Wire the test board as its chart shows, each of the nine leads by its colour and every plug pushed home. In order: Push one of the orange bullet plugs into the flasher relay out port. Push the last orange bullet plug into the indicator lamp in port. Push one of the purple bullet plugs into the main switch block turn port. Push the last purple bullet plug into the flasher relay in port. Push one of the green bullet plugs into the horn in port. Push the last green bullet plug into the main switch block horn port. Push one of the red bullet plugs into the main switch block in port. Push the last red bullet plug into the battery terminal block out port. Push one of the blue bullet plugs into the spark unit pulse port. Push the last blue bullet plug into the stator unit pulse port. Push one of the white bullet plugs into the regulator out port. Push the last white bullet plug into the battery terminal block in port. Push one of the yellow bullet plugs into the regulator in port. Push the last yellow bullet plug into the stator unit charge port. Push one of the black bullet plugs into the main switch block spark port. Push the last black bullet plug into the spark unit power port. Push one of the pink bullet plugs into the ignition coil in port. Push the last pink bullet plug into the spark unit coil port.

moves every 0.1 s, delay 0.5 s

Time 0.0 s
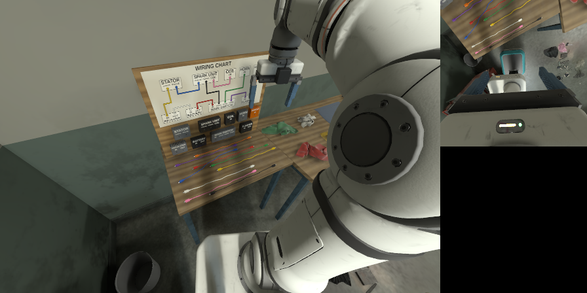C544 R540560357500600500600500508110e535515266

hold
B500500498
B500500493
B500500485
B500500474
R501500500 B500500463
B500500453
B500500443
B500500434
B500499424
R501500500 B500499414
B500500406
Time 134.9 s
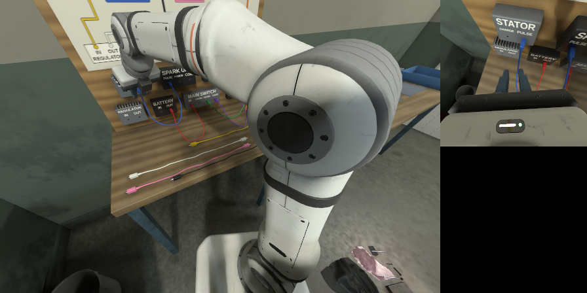C544 R430557369453577543567500574020e522516279

R502522475499480499500
R501524475500480500500
R500525475500480500500
R501525476500480499500
R500525476500480499500
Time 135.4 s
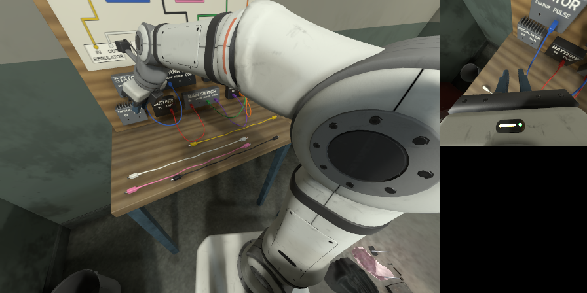C544 R434563355442577524538499592020e530515271

R501526476499481499500
R501526476499481500500
R501525476500480500500
R501526476500480499500
R498528476500482499500
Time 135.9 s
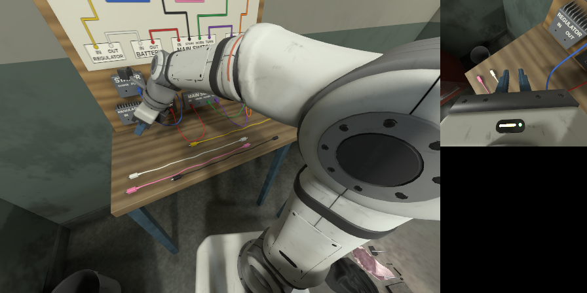C544 R435575342438578503503499600020e531515270

R493528477500485500500
R490524482500490500500
R489517489
R493509495
R497503498500500500500
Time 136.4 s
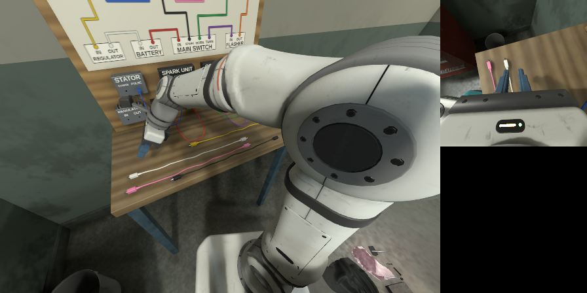C544 R435589329441579481469500595020e528515273

hold
hold
R496507499500499500500
R492515498500498500500
R490519498500497500500
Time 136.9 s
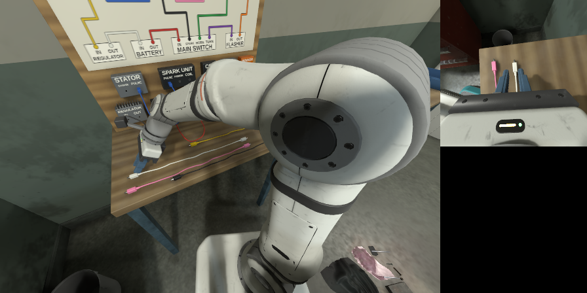C544 R431598322444579474458500591020e524516277

R491516498500498500500
R494512498
R496509498500499500500
R499505499
R499503499
hold
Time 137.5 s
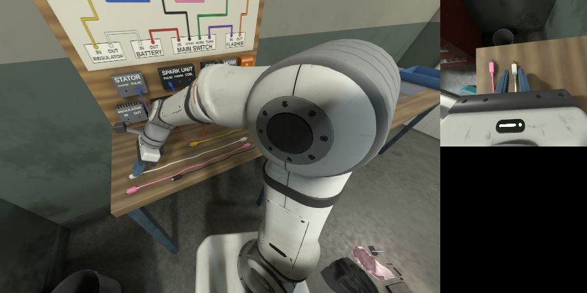C544 R428603322444579473456500590020e521517279

R499503499500500500480
hold
hold
hold
hold
hold
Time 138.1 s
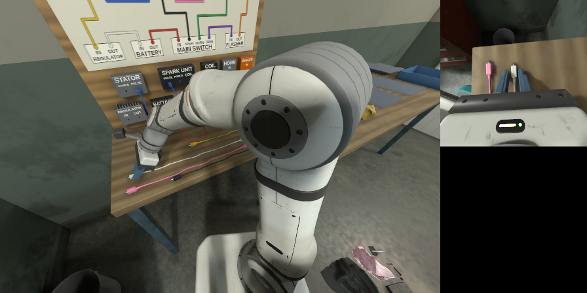C544 R426606321445579472454500589020e518517281

R501498503500501500500
R504488506500502500500
R506479511500506500500
R504477516500512500500
R499483521500517500500
R496490522500520500500
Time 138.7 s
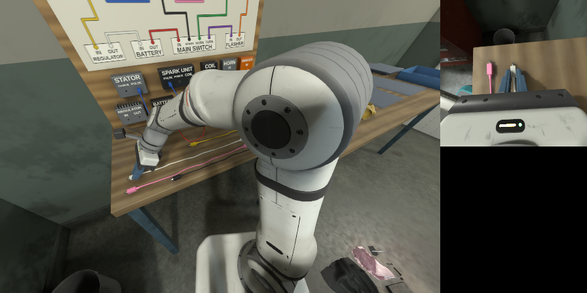C544 R426606321445578472454500589011e518517281

R495494522501520500500
R494496521501520500500
R494496522500520501500
R495496521500520501500
R495496521501520500500
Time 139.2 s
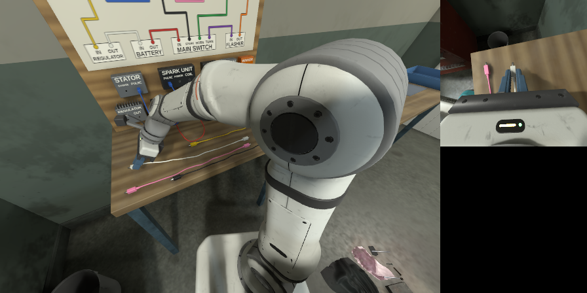C544 R428598327441578480468500595011e523516278

R495496521501520500500
R495496522500520501500
R496496522500521501500
R496496521500521500500
R496496521501520500500
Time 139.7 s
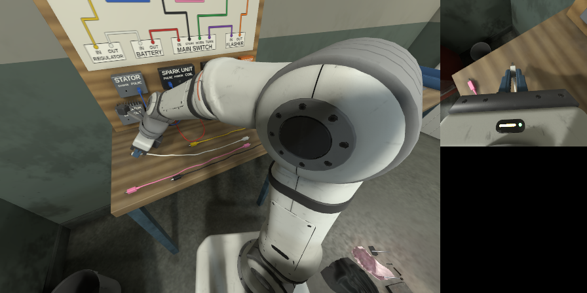C544 R425596340438578505508500600011e523516277

R496496522501520500500
R496496521500520501500
R496496521500521501500
R497496521500521501500
R497495521500520500500
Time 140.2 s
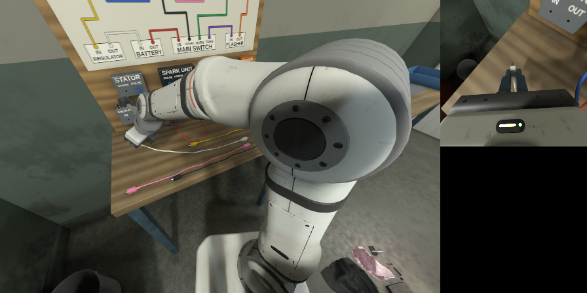C544 R423594350443578525539500592011e522516277

R497496522500520500500
R494497525500519500500
R491499529501517501500
R490500529501512500500
R490501525500507500500
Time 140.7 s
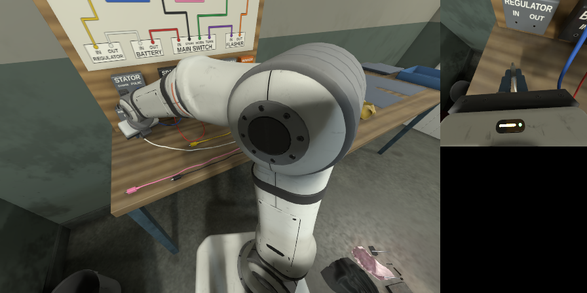C544 R420592361454578544569500572011e517518280

R492501517
hold
hold
hold
hold
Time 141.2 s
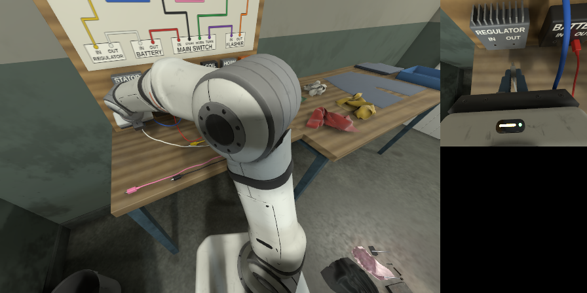C544 R417591374470577555587500548011e507521287

hold
hold
hold
hold
hold
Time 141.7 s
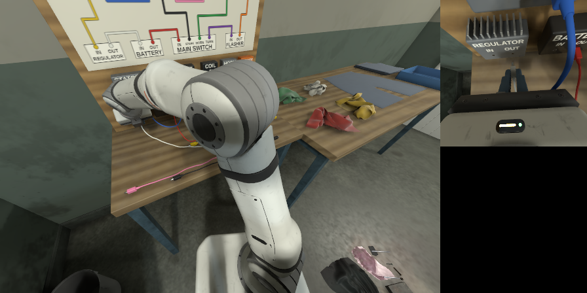C544 R415591378471578556589500546011e503523290

R498499505
R497498509
R496499511
R496499510501500500500
R495499509
R496500508501500501500
R496501508
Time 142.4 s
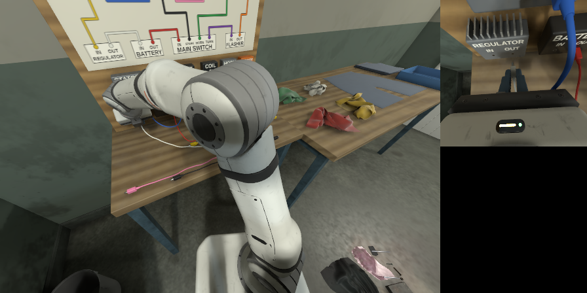C544 R415591379471577556589500546011e503523291

R495501510
R495501511501500500500
R495501511
R498501505501500500500
R500501501500500500500
